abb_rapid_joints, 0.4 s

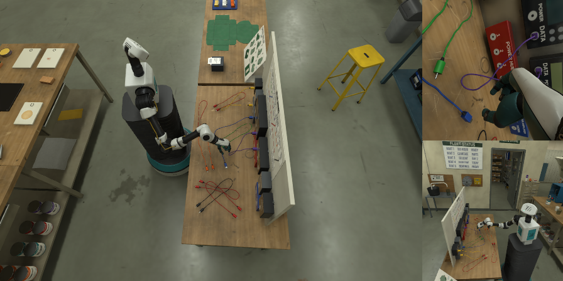R joints 13 37 107 15 -73 -13, 508 -465 106, 12 -50 -86, 98 22 1, 19, tips 15 24 124, 15 71 125, 6 43 74, -10 40 66, -21 39 60. Torso joints 324. Base. Camera 393 -1133 1562, 1 47 -88, 99 -12 -5
MoveAbsJ [12.8,36.9,107.4,15.5,-72.7,-13.3], vmax, fine, tool0;
g_MoveTo 18.6;
Set_thumb [15.3,23.5,124.4];
Set_index [15.1,70.9,125.3];
Set_middle [6.1,43.4,74.3];
Set_ring [-9.8,40.2,65.8];
Set_little [-21.4,39.2,59.7];
Set_torso [324.5];
Set_base [0.0,0.0,0.0];

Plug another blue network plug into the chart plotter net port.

MoveAbsJ [11.8,38.8,103.9,13.5,-71.6,-7.2], vmax, fine, tool0;
g_MoveTo 18.4;
Set_thumb [15.0,23.5,123.9];
Set_index [14.9,70.4,124.9];
Set_middle [6.0,43.7,74.1];
Set_ring [-9.8,40.2,65.9];
Set_little [-21.0,39.3,59.2];
Set_base [0.1,0.0,0.0];
